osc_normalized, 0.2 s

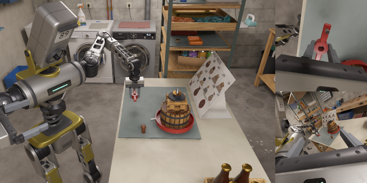R 319 -214 413, 8 99 -7, 96 -10 -25, 110. L 165 446 88, 0 0 -100, 73 69 0, 37. Base. Camera 915 -430 836, -54 65 -53, 77 64 0

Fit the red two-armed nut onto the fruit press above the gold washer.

[0.000, 0.000, 0.000, 0.000, 0.000, 0.000, -1.00, 0.223, 0.009, 0.188, 0.001, 0.002, -0.299, 1.00, 0.000, 0.000, 0.000]
